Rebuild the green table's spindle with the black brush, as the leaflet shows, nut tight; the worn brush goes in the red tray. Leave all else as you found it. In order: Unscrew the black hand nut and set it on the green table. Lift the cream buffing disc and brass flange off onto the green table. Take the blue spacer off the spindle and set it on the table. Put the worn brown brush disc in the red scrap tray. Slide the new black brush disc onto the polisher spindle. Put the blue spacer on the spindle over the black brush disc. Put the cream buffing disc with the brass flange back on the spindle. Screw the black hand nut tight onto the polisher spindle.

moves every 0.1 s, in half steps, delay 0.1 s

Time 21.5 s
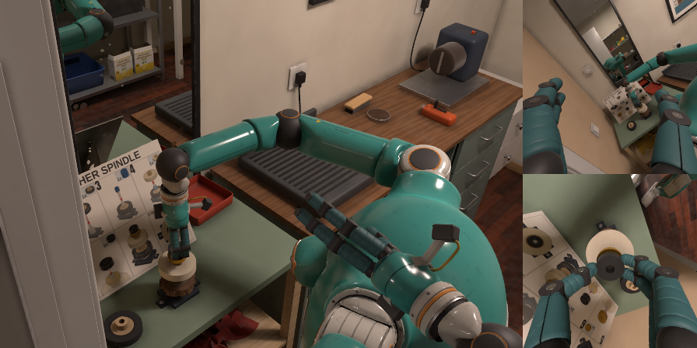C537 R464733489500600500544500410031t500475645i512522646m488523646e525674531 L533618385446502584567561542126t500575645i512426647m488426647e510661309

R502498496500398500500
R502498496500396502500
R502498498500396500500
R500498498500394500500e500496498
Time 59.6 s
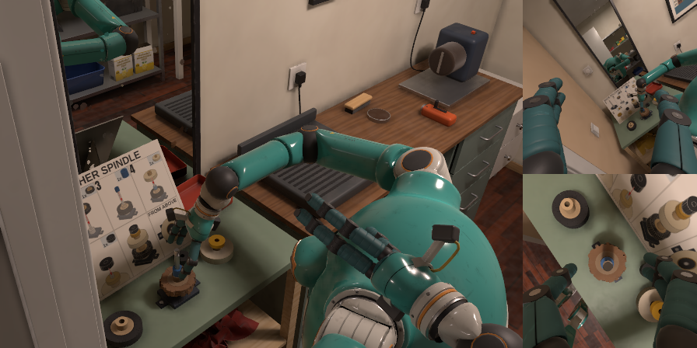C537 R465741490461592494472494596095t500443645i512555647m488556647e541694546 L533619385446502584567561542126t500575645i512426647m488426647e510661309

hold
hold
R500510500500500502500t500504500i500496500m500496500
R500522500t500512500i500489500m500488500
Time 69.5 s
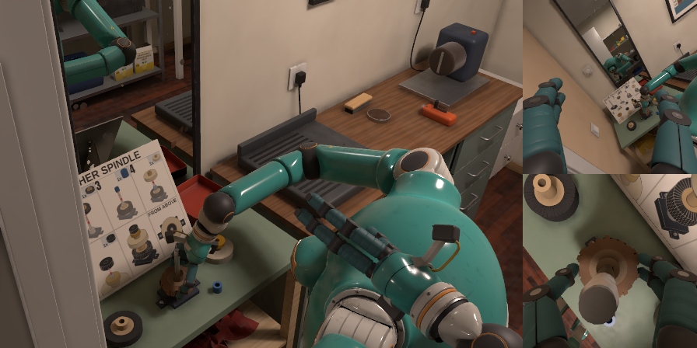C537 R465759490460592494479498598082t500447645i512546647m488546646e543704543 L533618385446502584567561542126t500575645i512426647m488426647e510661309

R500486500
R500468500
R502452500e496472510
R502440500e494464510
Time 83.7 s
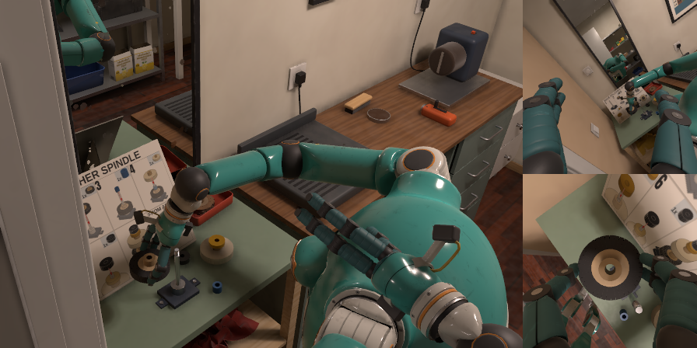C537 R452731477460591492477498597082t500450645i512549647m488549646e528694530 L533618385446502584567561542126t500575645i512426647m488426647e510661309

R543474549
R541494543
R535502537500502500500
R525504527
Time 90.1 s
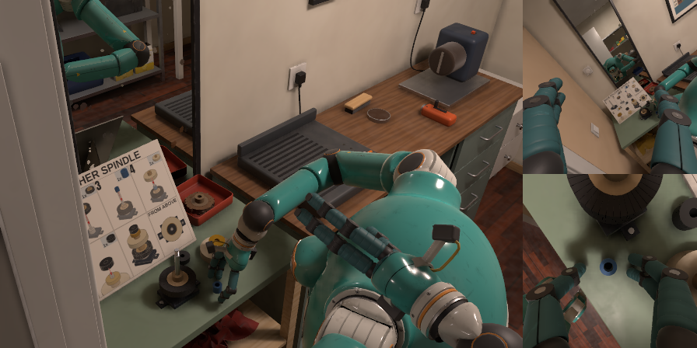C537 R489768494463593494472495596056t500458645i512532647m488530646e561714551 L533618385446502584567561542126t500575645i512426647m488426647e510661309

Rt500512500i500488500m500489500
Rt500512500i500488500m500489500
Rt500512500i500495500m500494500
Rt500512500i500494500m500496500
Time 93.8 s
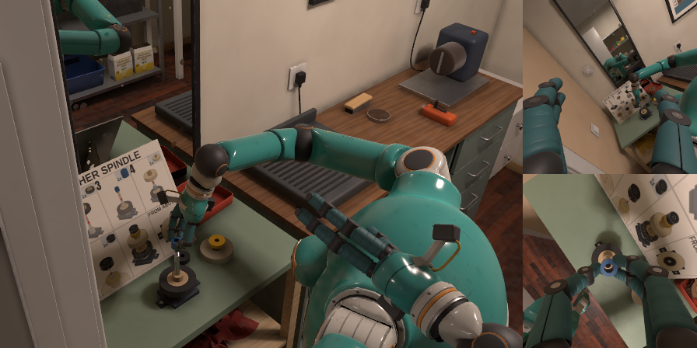C537 R464728490469595497471494596015t500480645i512512647m488512646e535690541 L533618385446502584567561542126t500575645i512426647m488426647e510661309

R502510500
R500512502
R500512500
R500510500
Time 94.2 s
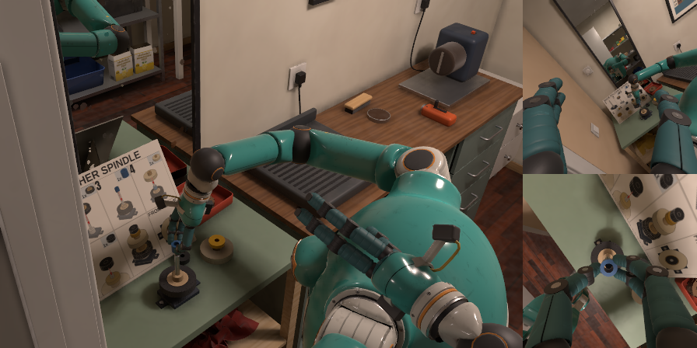C537 R464730490471596498471494596015t500480645i512512647m488512646e535690540 L533618385446502584567561542126t500575645i512426647m488426647e510661309

R500506500
hold
hold
R500510500
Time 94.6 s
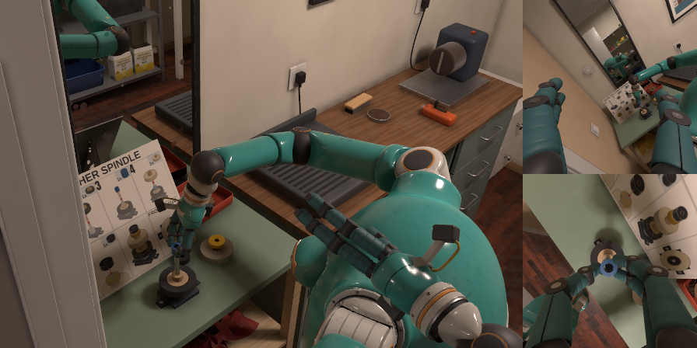C537 R464732489471596498471494596015t500480645i512512647m488512646e535691540 L533618385446502584567561542126t500575645i512426647m488426647e510661309

R500520500e502504502
R500536500e504512502
R500548502e506522498
R500556500
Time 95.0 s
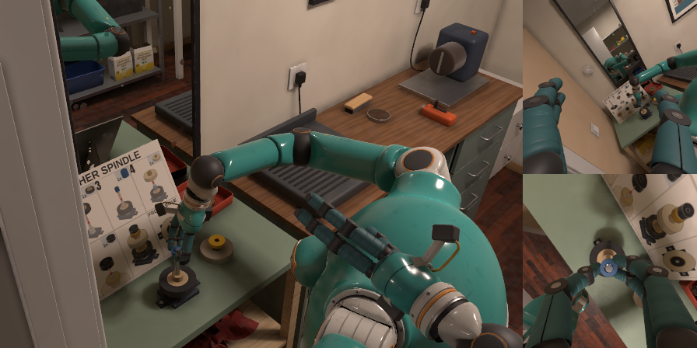C537 R464736490471596498471493596015t500480645i512512647m488512646e535693540 L533619385446502584567561542126t500575645i512426647m488426647e510661309

R500552500
R500544500500500498500
R500532500
R500520500
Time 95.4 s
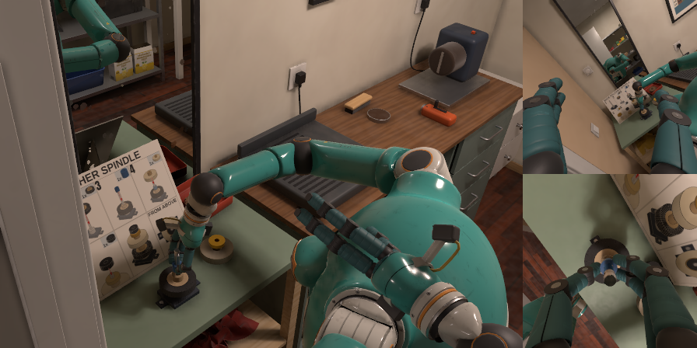C537 R464747490472596498471494596015t500480645i512512647m488512646e537699540 L533619385446502584567561542126t500575645i512426647m488426647e510661309

R500510500
hold
hold
Rt500504498i500497499
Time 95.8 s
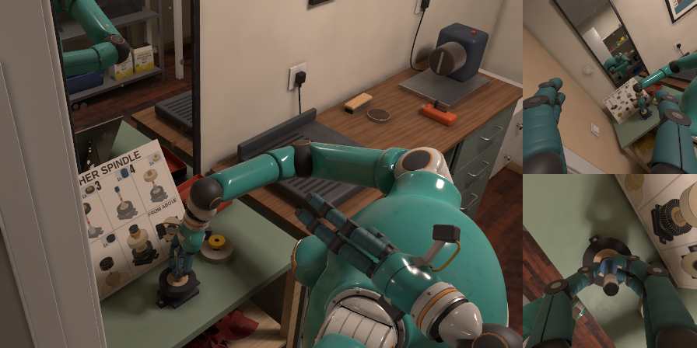C537 R464750490472596498471494596015t500480645i512512646m488512646e537700539 L533619385446502584567561542126t500575645i512426647m488426647e510661309

R500500500t500501500i500499500m500499500
Rt500499500i500501500m500501500
R502500500t500498500i500502500m500502500
R506496502t500497500i500504500m500504500
R514490508498504502500t500496500i500505500m500505500
R525484521498508502500t500488500i500517499m500515500
R533484537498512504500t500481500i500523500m500522500
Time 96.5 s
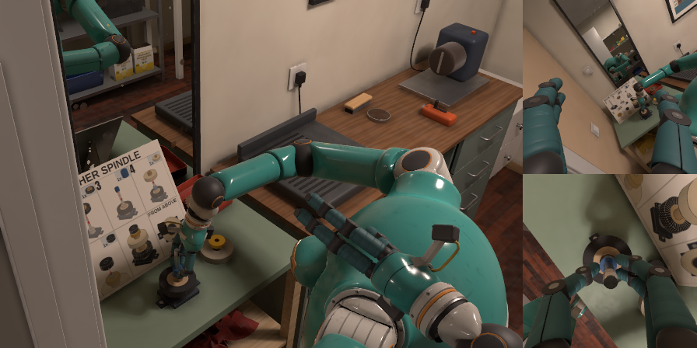C537 R466749490471596498472494596022t500477645i512516647m488515646e538700541 L533619385446502584567561542126t500575645i512426647m488426647e510661309

R538490559498514504500t500476500i500527500m500527500e551496551
R542498579496514504500t500473500i500528500m500529500e566494558
R542502587496512504500t500472500i500528500m500529500
R541508589498514504500t500483500i500522500m500523500
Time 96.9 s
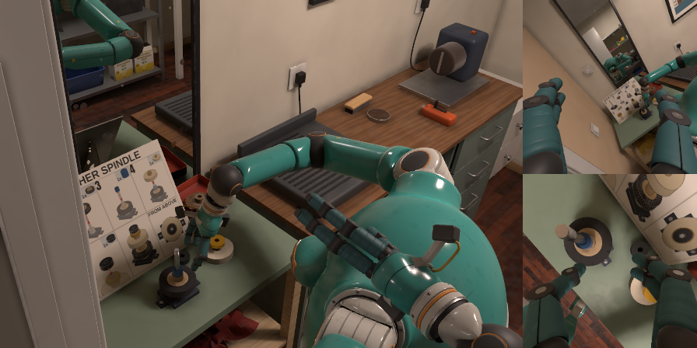C537 R474747502468595499482495598074t500452646i512543647m488542647e549699551 L533618385446502584567561542126t500575645i512426647m488426647e510661309

R536516583498514504500t500491499i500513499
R534522573496514504500
R530528557496514504500t500498499
R523528545498514504500t500499500
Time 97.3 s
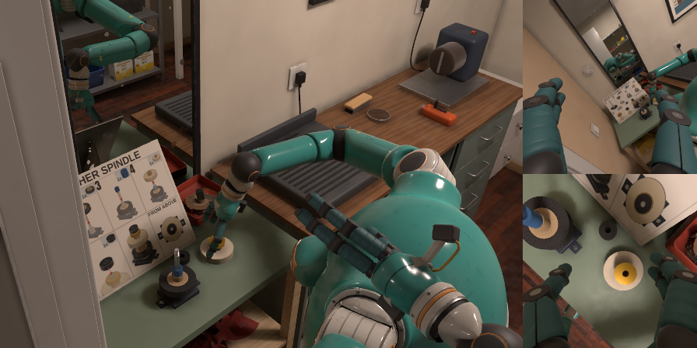C537 R482750520465594500492497600113t500435646i512564647m488565647e566700560 L533619385446502584567561542126t500575645i512426647m488426647e510661309

R517524530498510502500
R508514516498508502500
R504506508
hold
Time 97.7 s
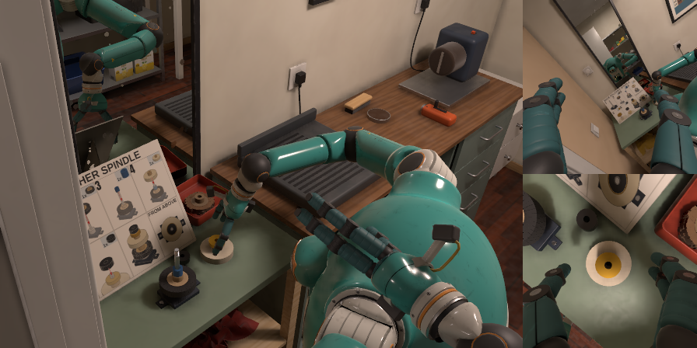C537 R486755527463593501501499600114t500434646i512565646m488565647e573702562 L533618385446502584567561542126t500575645i512426647m488426647e510661309

R500502500
hold
hold
hold
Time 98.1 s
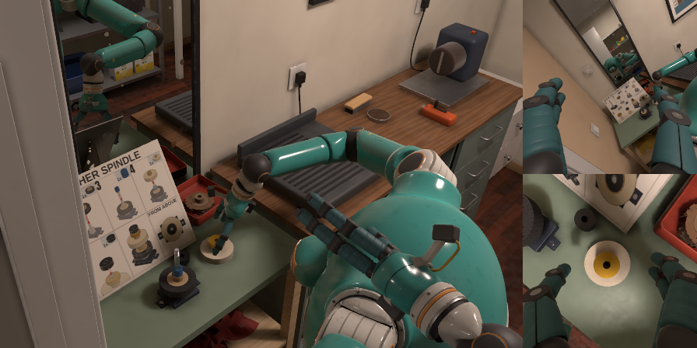C537 R486755528463593502501499600114t500434646i512565646m488565647e574702562 L533618385446502584567561542126t500575645i512426647m488426647e510661309

R500508498t500505500i500494500m500496499
R500518498
R498534498502498500500t500505500i500494500m500496500e500510496
R498544500i500494500m500495500e500514494
R498544500i500494500m500495500
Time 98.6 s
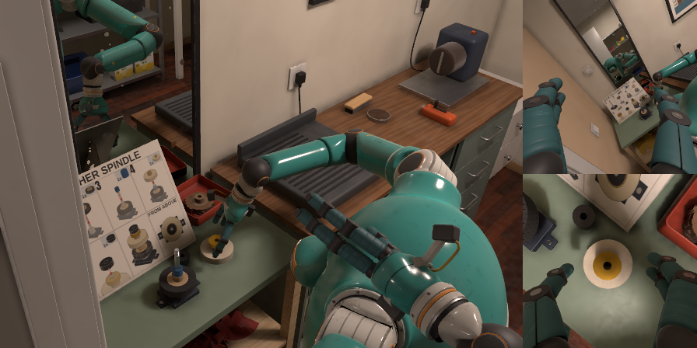C537 R486759527463593502501498600105t500439646i512559646m488561646e574704562 L533618385446502584567561542126t500575645i512426647m488426647e510661309

R500538498t500502500i500494500m500495500
R500526498t500503500i500494500m500495500
R500514500t500503500i500494500m500495500
Rt500504500i500494500m500495500
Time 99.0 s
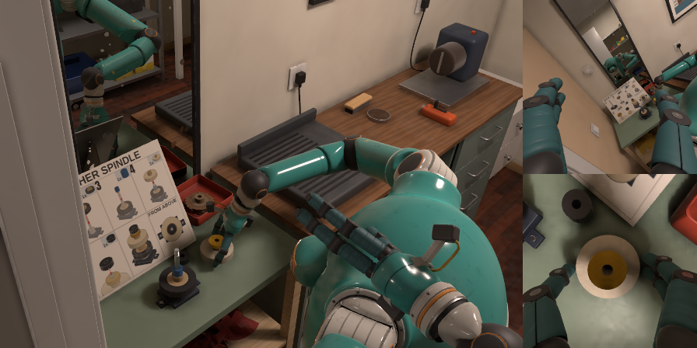C537 R486767527463593502500498600096t500441646i512553646m488556647e574708560 L533619385446502584567561542126t500575645i512426647m488426647e510661309

Rt500504500i500494500m500495500
Rt500504500i500494500m500494500
Rt500504500i500494501
Rt500504500i500494501m500494501
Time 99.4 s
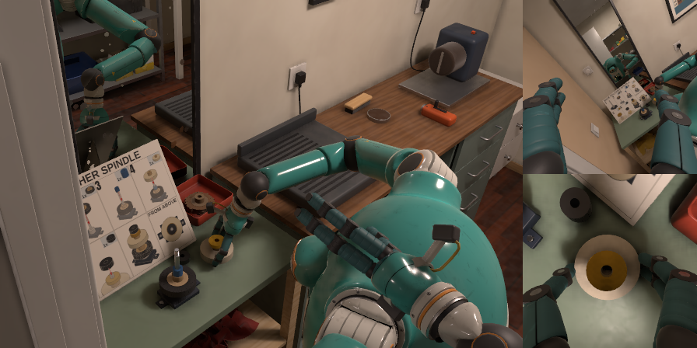C537 R486768527463593502500498600087t500445646i512546646m488552646e574708560 L533618385446502584567561542126t500575645i512426647m488426647e510661309

Rt500499500i500499500m500494501
Rt500499500
hold
Rm500495500
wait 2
Rm500495500
Rm500495500
Rm500494500
Rt500505500m500499500
Rt500509500i500496500m500496500
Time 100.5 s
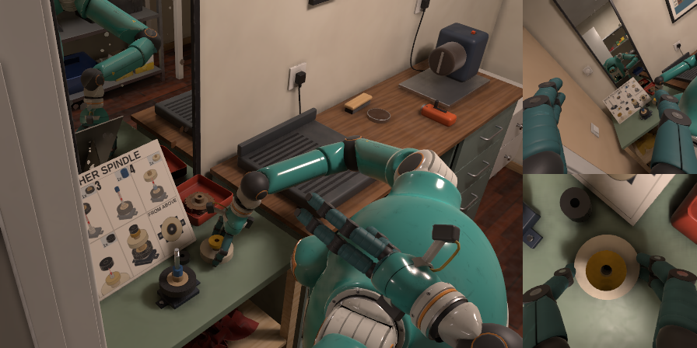C537 R486768527463593502500498600082t500447645i512544646m488547646e574708560 L533619385446502584567561542126t500575645i512426647m488426647e510661309

Rt500514500i500492500m500492500
Rt500514500i500490499m500489500
Rm500488500
Rt500513500i500489499m500487500
hold
Rm500488500
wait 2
R500496500
R500488498
R496470496500498500500
R492454490500496500500
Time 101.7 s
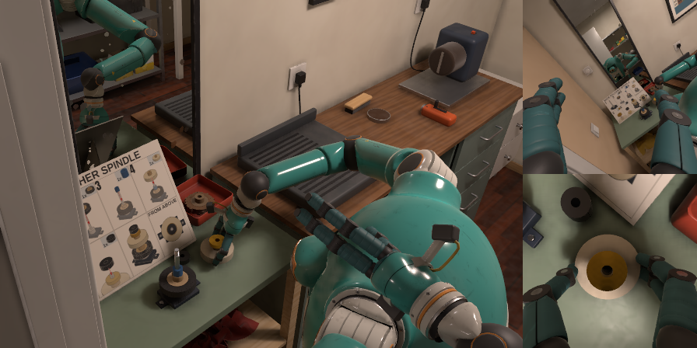C537 R486767527463593502500498600080t500448645i512543646m488546646e574707560 L533619385446502584567561542126t500575645i512426647m488426647e510661309

R485438478500494500500
R481428467500494500500
R475420455500492500500e452466495
R470420447500492500500e444464490
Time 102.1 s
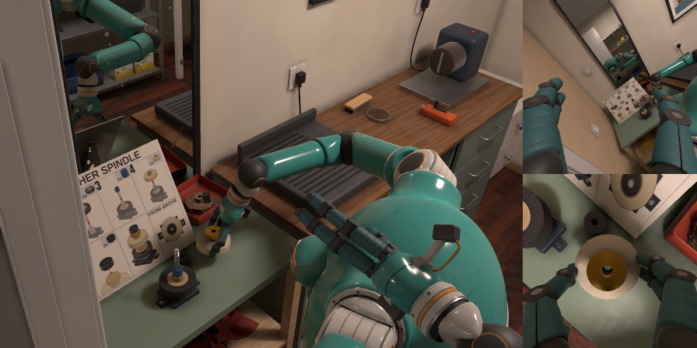C537 R483754523463593501496498600080t500448645i512543646m488546646e569703560 L533618385446502584567561542126t500575645i512426647m488426647e510661309

R468420443500490500500
R468420445500490500500
R468430443498492498500
R466438443498492500500
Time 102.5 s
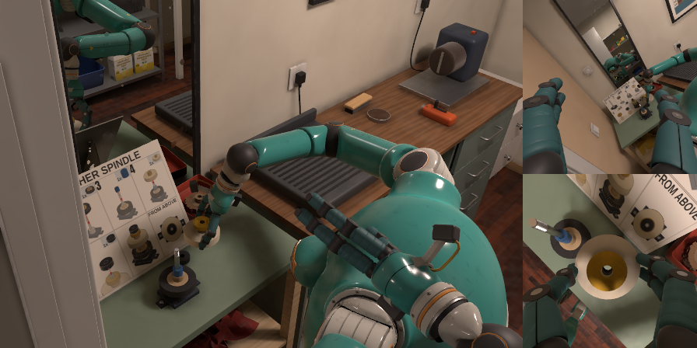C537 R476737511462593498490498599080t500448645i512543646m488546646e556695557 L533618385446502584567561542126t500575645i512426647m488426647e510661309

R466456443500490500500
R468474443500490500500
R470492447500492500500
R475500455500492502500
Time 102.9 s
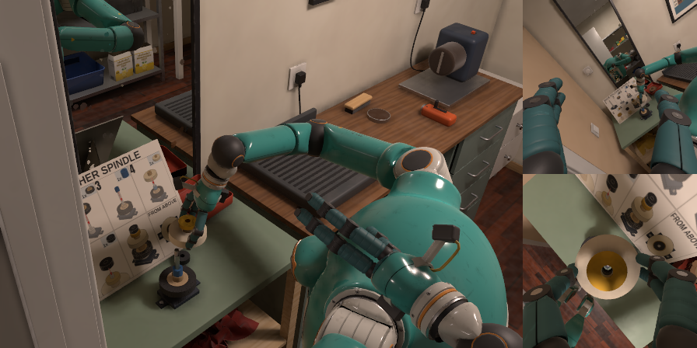C537 R469727498463593495483498599080t500448645i512543646m488546646e544691550 L533618385446502584567561542126t500575645i512426647m488426647e510661309

R481502467500494502500
R487502480500496500500
R494500490
hold
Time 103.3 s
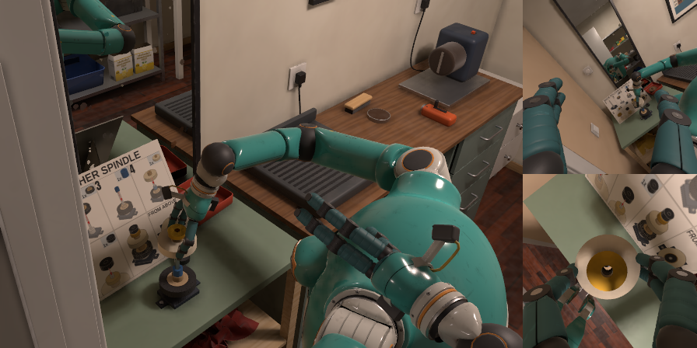C537 R465727491463593494478498598080t500448645i512543646m488546646e538691544 L533618385446502584567561542126t500575645i512426647m488426647e510661309

hold
R502500500
R502504500
R500508498
R500510498
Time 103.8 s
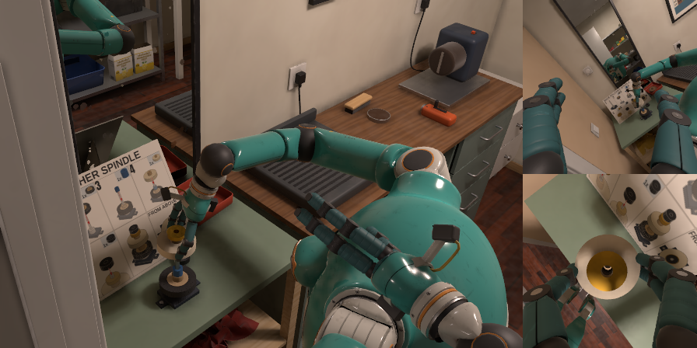C537 R464727490463593494478498598080t500448645i512543646m488546646e538691544 L533618385446502584567561542126t500575645i512426647m488426647e510661309

R500510500
R502510500e504498504
R502510500
R500510500
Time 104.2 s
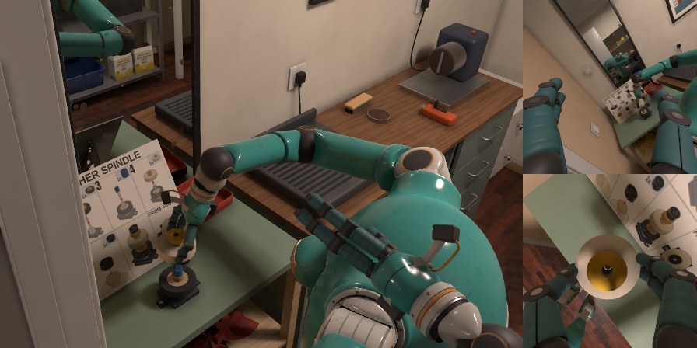C537 R465730490463593494478498598080t500448645i512543646m488546646e538692544 L533618385446502584567561542126t500575645i512426647m488426647e510661309

R500510500
R500506500
hold
hold
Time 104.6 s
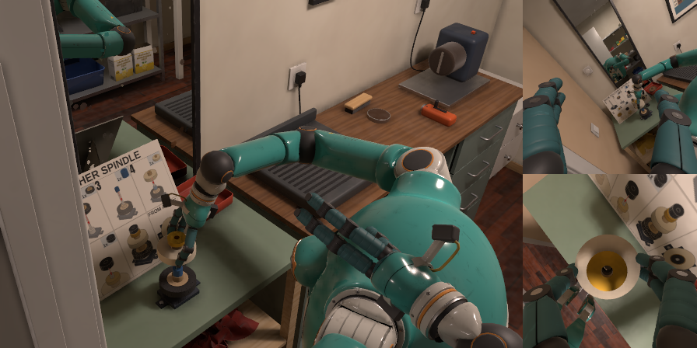C537 R465732490463593494478498598080t500448645i512543646m488546646e539693544 L533619385446502584567561542126t500575645i512426647m488426647e510661309

R500498500
hold
R500504500
R500512500
R500524500
R500532500
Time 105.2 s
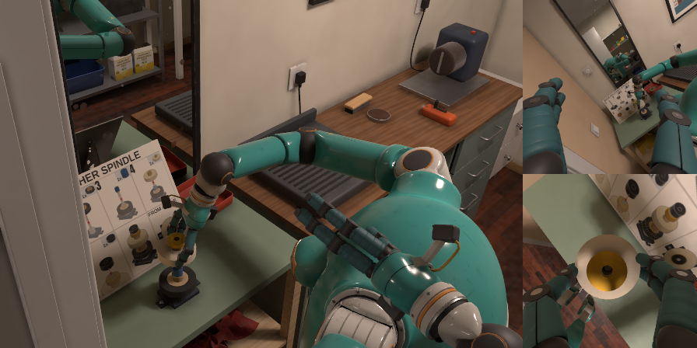C537 R465733490463593494478498598080t500448645i512543646m488546646e539694544 L533618385446502584567561542126t500575645i512426647m488426647e510661309

R500536500
R500536500
R500530500
R500524500
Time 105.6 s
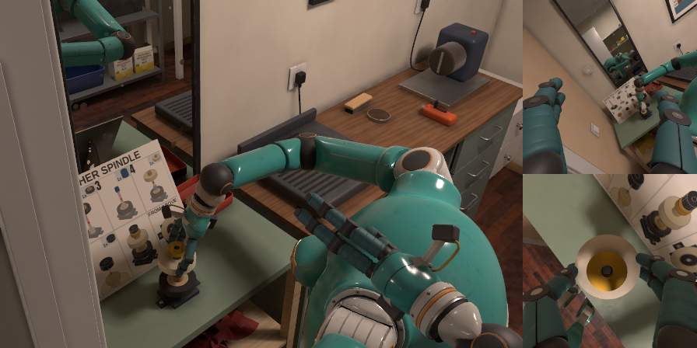C537 R464741490463593494478498598080t500448645i512543646m488546646e540698544 L533619385446502584567561542126t500575645i512426647m488426647e510661309

R500516500
R500510500
hold
hold
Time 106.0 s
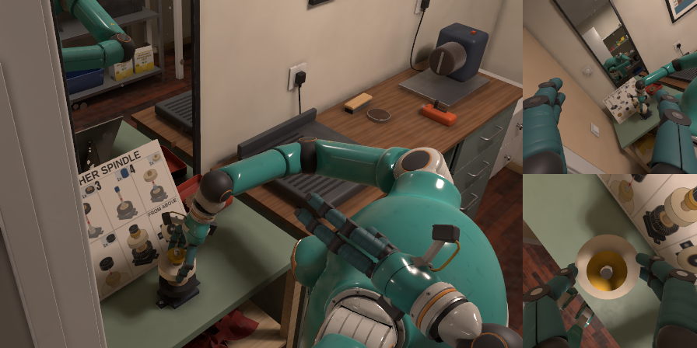C537 R464745490463593494478498598080t500448645i512543646m488546646e541700543 L533618385446502584567561542126t500575645i512426647m488426647e510661309

Rt500511500i500492500m500492500
Rt500504500i500497500m500497500
Rt500499500i500501500m500501500
Rt500498500i500502500m500502500
R502498502500496500500t500497500i500503500m500503500
R504496502502492500500t500496500i500504500m500504500
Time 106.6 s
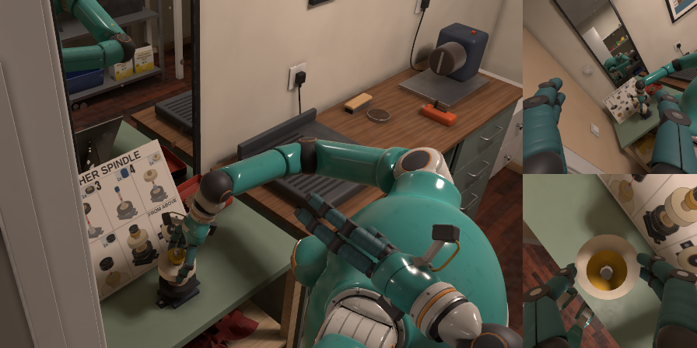C537 R464745490463593494478498598083t500446645i512545646m488548646e541700543 L533619385446502584567561542126t500575645i512426647m488426647e510661309

R508494504504480498500t500494500i500511500m500508500
R508492506508464498500t500497500m500506500
R506492512510452498500t500500501i500507500
R507496520512442496500t500502500
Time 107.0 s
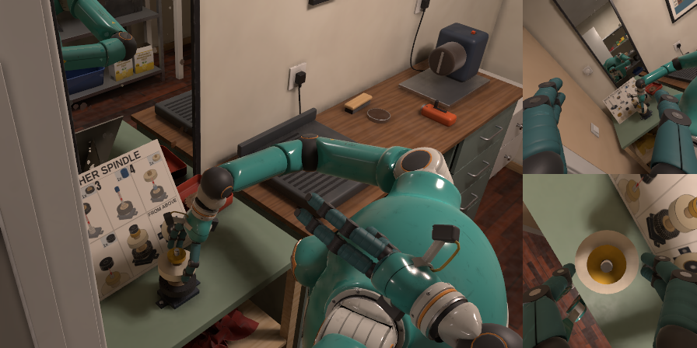C537 R466744491465593491463495593096t500441645i512553647m488554646e542698545 L533619385446502584567561542126t500575645i512426647m488426647e510661309

R505500528514438496500
R501504532514438496500e502474512
R497510538512438496500
R493516544512436496500
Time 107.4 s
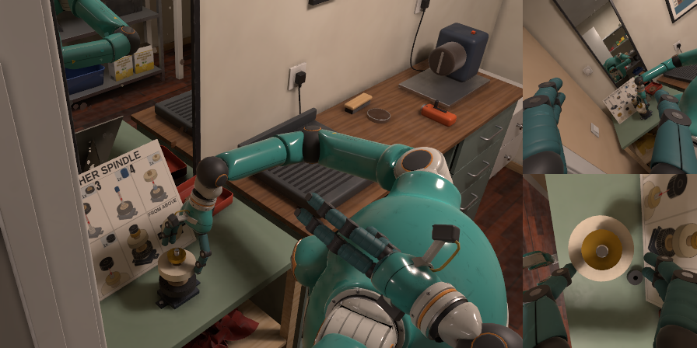C537 R467744496474596486426489567095t500443646i512556647m488555646e543693548 L533619385446502584567561542126t500575645i512426647m488426647e510661309

R489522548514436496500
R487522550514438496500
R489524546514438496500
R489526542514436498500
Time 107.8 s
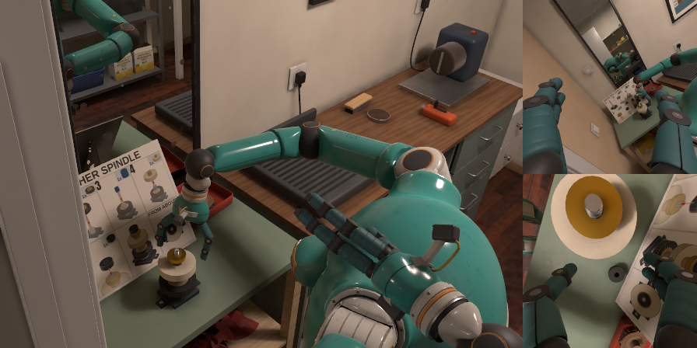C537 R465748507484598485404488524095t500443645i512556647m488555646e542691547 L533619385446502584567561542126t500575645i512426647m488426647e510661309

R491528536514436498500
R493526530514438496500
R493524522514438496500
R494524514514438496500
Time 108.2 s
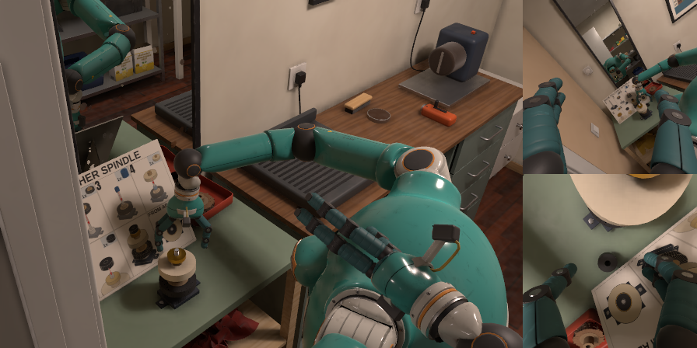C537 R464754515494599490403491476095t500443645i512556647m488555646e538691544 L533618385446502584567561542126t500575645i512426647m488426647e510661309

R498522510512442498500
R498516504512446498500
R498512500510460498500e488492488
R500508498506474498500
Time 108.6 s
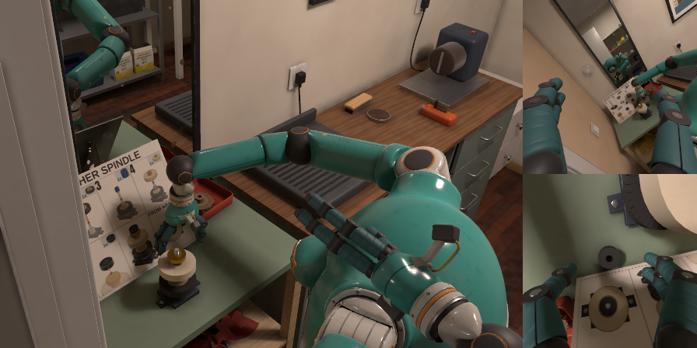C537 R463759518499600497423498436095t500443645i512556647m488555646e535691540 L533618385446502584567561542126t500575645i512426647m488426647e510661309

R500504502502488500500
hold
R500500500500500500500
hold
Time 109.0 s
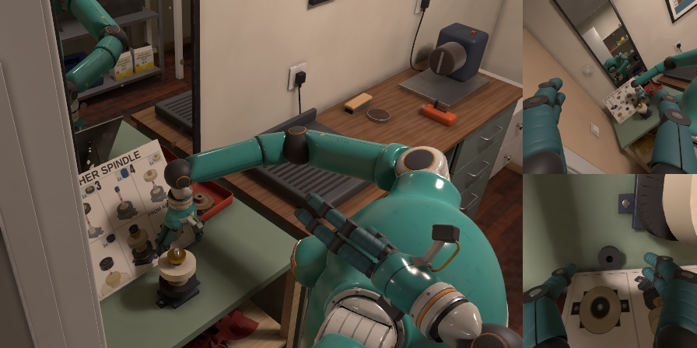C537 R463759518500600500431500428095t500443645i512556647m488555646e534690539 L533618385446502584567561542126t500575645i512426647m488426647e510661309

Rt500505500i500496500m500495500
R500508500t500512500i500488500m500487500
R500520500t500512500i500488500
R498530498i500488500m500487500
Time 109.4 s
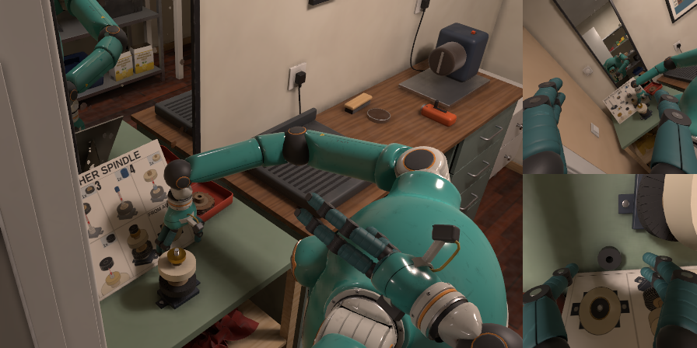C537 R463760518500600500431500428087t500448646i512552647m488551646e533691539 L533618385446502584567561542126t500575645i512426647m488426647e510661309

R498534498t500504500i500488500m500488500
R500526498t500503500i500488500m500488500
R500516500t500505500i500488500m500488500
Rt500508500i500488500m500488500
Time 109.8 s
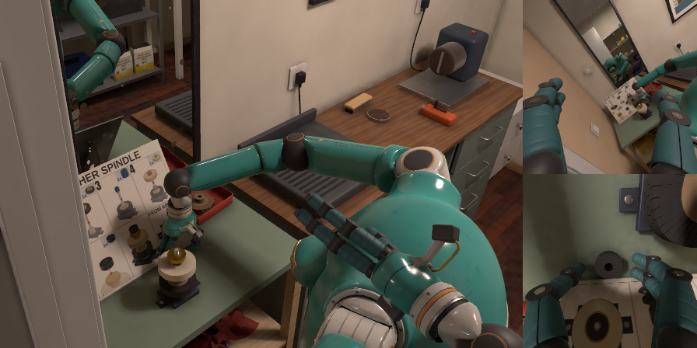C537 R463767517501600500431500428063t500456646i512537647m488536646e533694537 L533619385446502584567561542126t500575645i512426647m488426647e510661309

Rt500512500i500488500m500488500
Rt500512500i500488500m500489500
Rt500512500i500495500m500495500
Rt500512500i500495500m500496500
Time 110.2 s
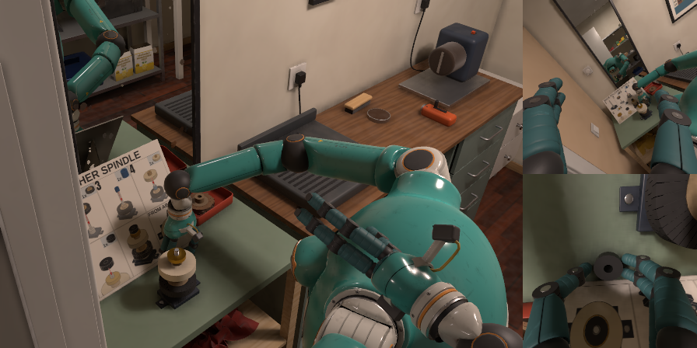C537 R463767517500600500431500428038t500467646i512523647m488522647e533695537 L533618385446502584567561542126t500575645i512426647m488426647e510661309

Rt500502499i500498499
Rt500504498i500492498m500494498
Rt500509496i500488496m500489496
Rt500512496
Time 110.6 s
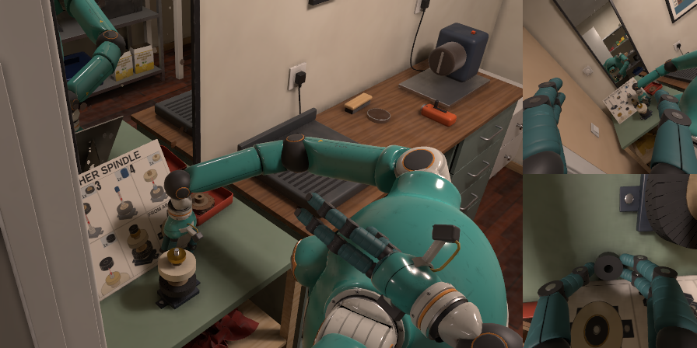C537 R463767517500600500431500428032t500472646i512521647m488520647e533695537 L533619385446502584567561542126t500575645i512426647m488426647e510661309

Rt500513496i500489496m500491497
Ri500489497
hold
hold
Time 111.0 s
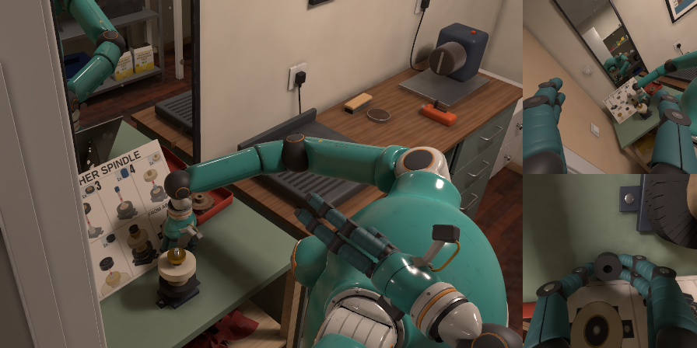C537 R463767517500600500431500428030t500472645i512520646m488518646e533695537 L533618385446502584567561542126t500575645i512426647m488426647e510661309

R500496500
R500488500500498500500
R500472500500488500500
R500458500500472500500
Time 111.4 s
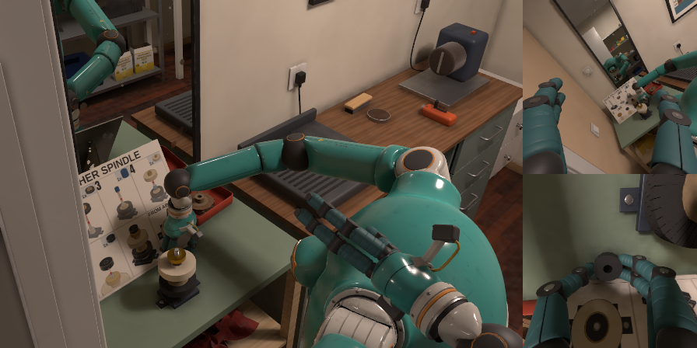C537 R463766517501600500432500426030t500472645i512520647m488518646e533694537 L533618385446502584567561542126t500575645i512426647m488426647e510661309

R500444500500448500500
R500436498500430500500
R500428498502420500500e500454510
R502428496502418500500e498452508
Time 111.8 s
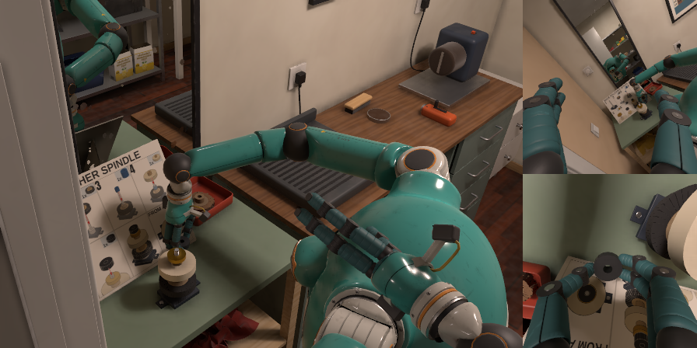C537 R463753517500600500469500405030t500472645i512520647m488518646e533688540 L533618385446502584567561542126t500575645i512426647m488426647e510661309

R502430484500416500500
R503434468500416500500
R503436450500416500500
R504440436500416500500
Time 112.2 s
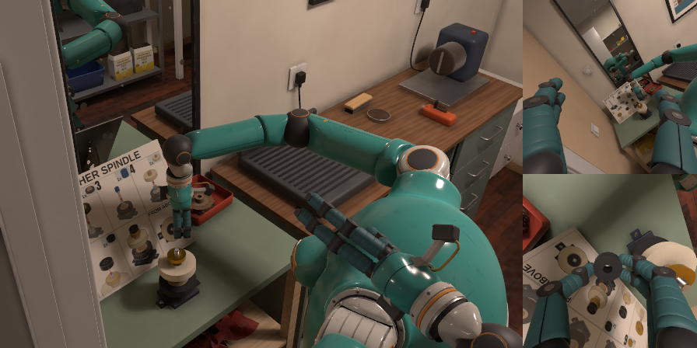C537 R463738512499600501531501405030t500472645i512520647m488518646e533679541 L533619385446502584567561542126t500575645i512426647m488426647e510661309

R504450426500416500500
R504460426500416500500e477474471
R504476434500418500500e479480471
R504488446502422500500
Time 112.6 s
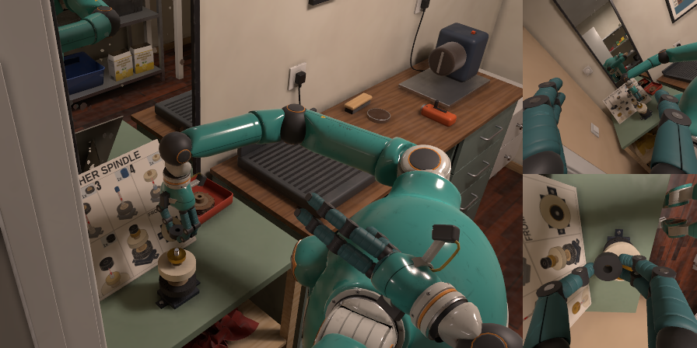C537 R464727497499600500582501443030t500472645i512520647m488518646e529673536 L533619385446502584567561542126t500575645i512426647m488426647e510661309

R503496462500438500500
R501500478500458500500
R502502492500478500500
R500500498
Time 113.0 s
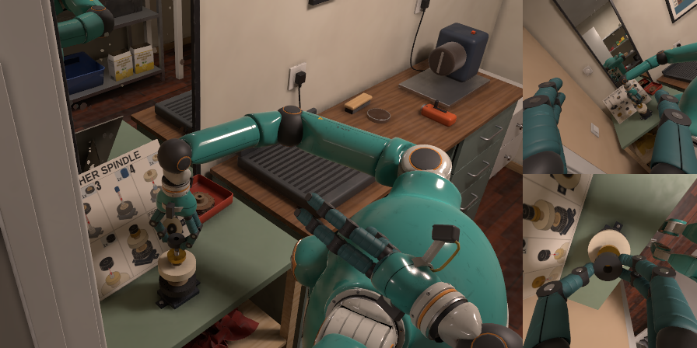C537 R464727489499600501598501480030t500472645i512520647m488518646e526672532 L533619385446502584567561542126t500575645i512426647m488426647e510661309

R500500500
hold
hold
R500506500500500498500
R500510500498500498500
